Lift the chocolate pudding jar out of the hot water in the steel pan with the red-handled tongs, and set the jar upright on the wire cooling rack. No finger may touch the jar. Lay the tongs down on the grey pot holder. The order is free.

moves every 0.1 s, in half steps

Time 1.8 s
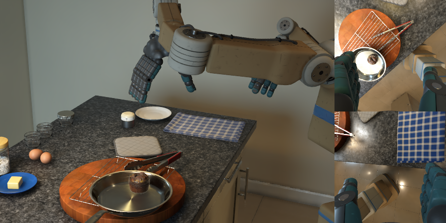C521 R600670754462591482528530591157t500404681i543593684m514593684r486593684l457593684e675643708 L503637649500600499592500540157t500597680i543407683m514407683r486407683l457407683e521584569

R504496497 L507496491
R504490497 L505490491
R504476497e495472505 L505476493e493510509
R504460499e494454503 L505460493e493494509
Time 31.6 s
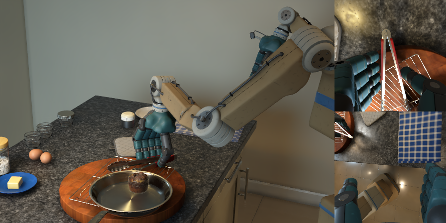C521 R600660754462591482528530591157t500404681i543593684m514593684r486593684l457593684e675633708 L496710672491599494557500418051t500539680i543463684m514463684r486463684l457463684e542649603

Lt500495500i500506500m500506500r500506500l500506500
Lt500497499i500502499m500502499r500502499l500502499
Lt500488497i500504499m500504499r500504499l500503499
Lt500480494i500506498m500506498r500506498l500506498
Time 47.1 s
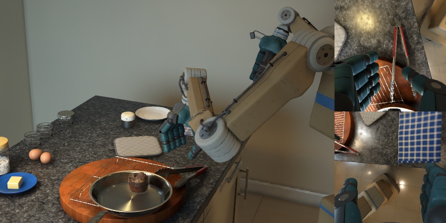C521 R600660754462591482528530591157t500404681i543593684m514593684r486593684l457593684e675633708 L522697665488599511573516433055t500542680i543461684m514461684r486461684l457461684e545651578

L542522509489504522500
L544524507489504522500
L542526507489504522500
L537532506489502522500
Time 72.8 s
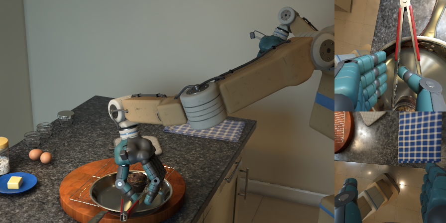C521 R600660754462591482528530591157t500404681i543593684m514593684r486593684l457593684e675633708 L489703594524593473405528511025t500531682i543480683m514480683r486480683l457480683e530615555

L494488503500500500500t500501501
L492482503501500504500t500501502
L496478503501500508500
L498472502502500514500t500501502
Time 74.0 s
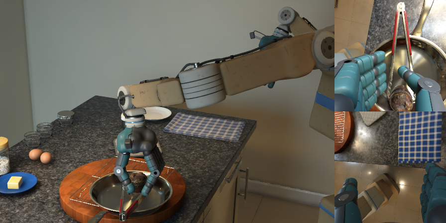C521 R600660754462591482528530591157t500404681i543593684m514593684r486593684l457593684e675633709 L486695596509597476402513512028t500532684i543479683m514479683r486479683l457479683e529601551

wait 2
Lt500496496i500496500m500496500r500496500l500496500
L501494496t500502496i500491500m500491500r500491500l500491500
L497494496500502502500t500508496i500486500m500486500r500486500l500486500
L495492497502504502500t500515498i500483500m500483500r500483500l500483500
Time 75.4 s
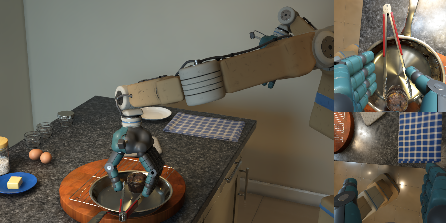C521 R600660754462591482528530591157t500404681i543593684m514593684r486593684l457593684e675633708 L481695596504598479402508520073t500550681i543452684m514452684r486452684l457452684e529599550

L495496497502504502500
L495496497500504502500
L498498498500504502500
hold
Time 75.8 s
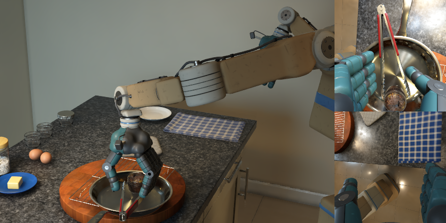C521 R600660754462591482528530591157t500404681i543593684m514593684r486593684l457593684e675633708 L479696596502598479403507524073t500551681i543452684m514452684r486452684l457452684e529599550

hold
hold
L503496495
L503502495
L503506495
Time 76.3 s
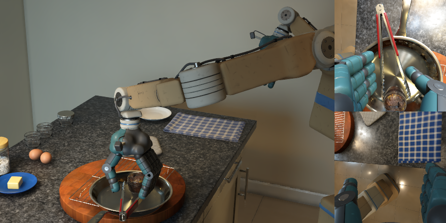C521 R600660754462591482528530591157t500404681i543593684m514593684r486593684l457593684e675633708 L479697596502598480403507524073t500551681i543452684m514452684r486452684l457452684e529600550

L503506495
L503506495
L503506495
L503506495
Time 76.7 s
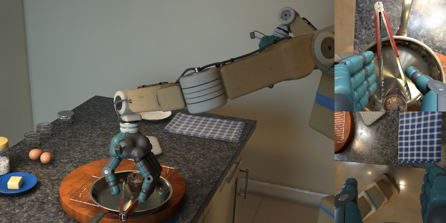C521 R600660754462591482528530591157t500404681i543593684m514593684r486593684l457593684e675633708 L479699596502598480403507524073t500551681i543452684m514452684r486452684l457452684e529603550

L503506495
L503506495
L501506496
L501506496
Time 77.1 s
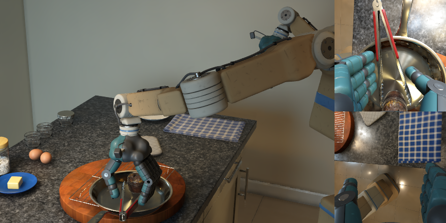C521 R600660754462591482528530591157t500404681i543593684m514593684r486593684l457593684e675633708 L479702595502598480403507524073t500551681i543452684m514452684r486452684l457452684e530606550

L503506495
L503506495500500502500
L503504495
hold
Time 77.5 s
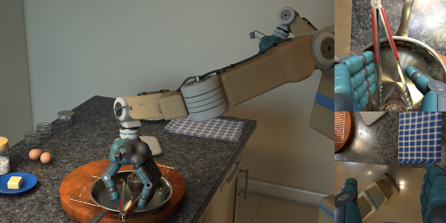C521 R600660754462591482528530591157t500404681i543593684m514593684r486593684l457593684e675633708 L479704595502598480403507524073t500551681i543452684m514452684r486452684l457452684e531608550

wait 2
Lt500496500i500505500m500505500r500505500l500505500
L506496497t500495500
L508496497i500505500m500505500r500505500l500505500
L508494497t500495500i500505500m500505500r500505500l500505500
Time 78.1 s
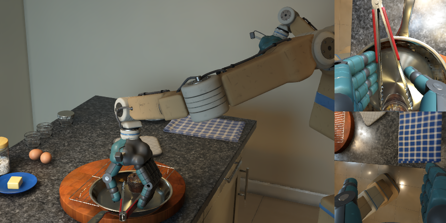C521 R600660754462591482528530591157t500404681i543593684m514593684r486593684l457593684e675633708 L479704595502598480403506524065t500547681i543456684m514456684r486456684l457456684e531608550

Lt500495500i500505500m500505500r500505500l500505500
L506494497t500500499i500505500m500505500r500505500l500505500
Lt500501500i500505500m500505500r500505500l500501500
Li500500499m500505500r500505500
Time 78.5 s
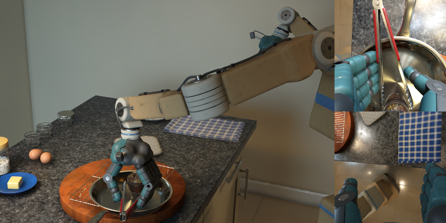C521 R600660754462591482528530591157t500404681i543593684m514593684r486593684l457593684e675633708 L480704594502598480403506524060t500547680i543461684m514461684r486461684l457461684e531608550

Li500499500m500506500r500506500
Lr500501500l500498500
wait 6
Lm500501500
L506494497t500490498i500505499m500505499r500505499l500505499
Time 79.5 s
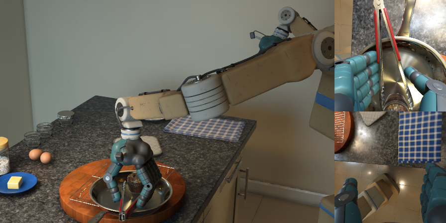C521 R600660754462591482528530591157t500404681i543593684m514593684r486593684l457593684e675633708 L480704594502598480403506524061t500548681i543461684m514461684r486461684l457461684e531608550

Lt500480496i500509498m500509498r500509498l500509498
Lt500472493i500512497m500512497r500512497l500512497
Lt500476494m500511498r500511498l500511498
Lt500475494i500513498m500513498r500513498l500513498
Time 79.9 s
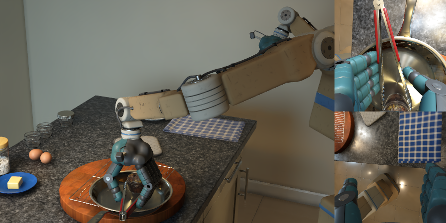C521 R600660754462591482528530591157t500404681i543593684m514593684r486593684l457593684e675633708 L480704594502598479403507524054t500543680i543464683m514464683r486464683l457464683e531608549

hold
hold
L504494497i500512497m500512497r500512497l500512497
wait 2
L504492497
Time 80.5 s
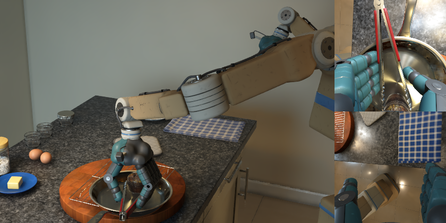C521 R600660754462591482528530591157t500404681i543593684m514593684r486593684l457593684e675633708 L480704594502598480403507524053t500543680i543464684m514464684r486464684l457464684e531608549

L504490497
L504486497
L504484499
L504482499
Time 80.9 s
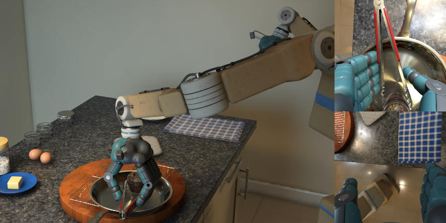C521 R600660754462591482528530591157t500404681i543593684m514593684r486593684l457593684e675633708 L480703594502598479403507524053t500543680i543464684m514464684r486464684l457464684e530606549

L504482497
L504482497502500500500
L504486497
hold
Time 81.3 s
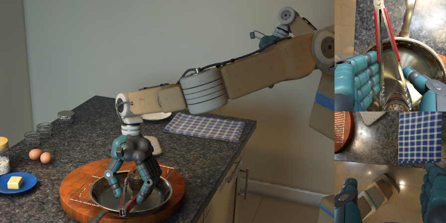C521 R600660754462591482528530591157t500404681i543593684m514593684r486593684l457593684e675633709 L480701594502598479403507524053t500543680i543464684m514464684r486464684l457464684e530603549

hold
hold
L504476497
L504458497
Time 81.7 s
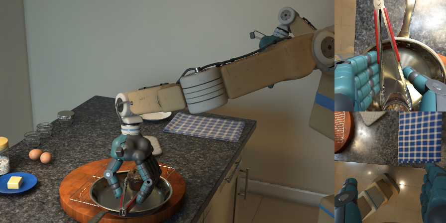C521 R600660754462591482528530591157t500404681i543593684m514593684r486593684l457593684e675633709 L480700594502598479403507524053t500543680i543464684m514464684r486464684l457464684e530602549

L504446497
L506446501502498500500
L508446509502492500500
L510450521502486500500
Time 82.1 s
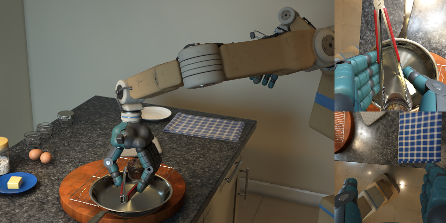C521 R600660754462591482528530591157t500404681i543593684m514593684r486593684l457593684e676633709 L480691595502598480403506523053t500543680i543464684m514464684r486464684l457464684e527587551

L510466533502478500500
L511482541502474500500
L511492543502472500500
L511494543502472500500
